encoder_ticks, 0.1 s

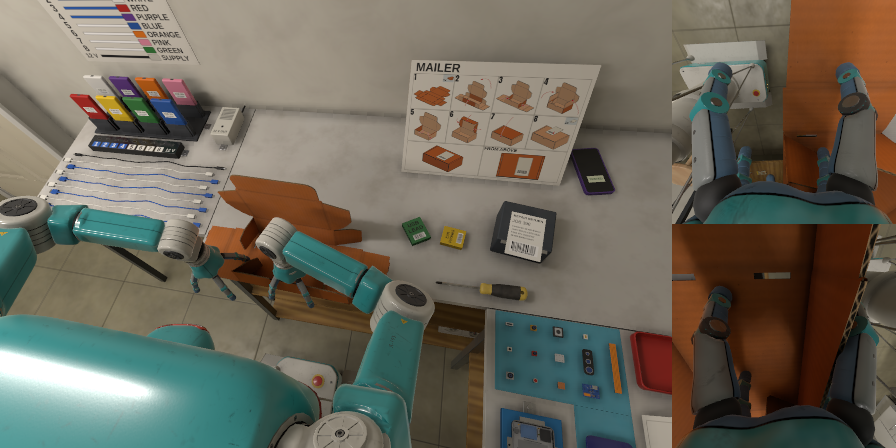R joints 46 17 -61 91 52 -96 -60, 364 -47 776, -7 1 -100, -67 74 5, 126, tips 0 -73 123, 73 0 123, 0 73 123, -72 0 123. L joints 61 44 -85 113 62 -74 -52, 347 153 791, 2 -2 -100, 74 67 0, 126, tips 0 73 123, 73 0 123, 0 -72 123, -74 0 122. Torso joints 469. Base. Camera 93 -316 1653, 44 20 -87, 20 -97 -13
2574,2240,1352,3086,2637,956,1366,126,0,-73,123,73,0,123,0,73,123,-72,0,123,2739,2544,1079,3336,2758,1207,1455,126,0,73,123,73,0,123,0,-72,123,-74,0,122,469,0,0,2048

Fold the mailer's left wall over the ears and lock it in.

2565,2235,1355,3039,2667,971,1327,118,0,-56,128,72,0,124,0,72,123,-54,0,128,2729,2600,1078,3361,2761,1224,1426,126,0,73,123,73,0,123,0,-72,123,-73,0,123,468,0,0,2048
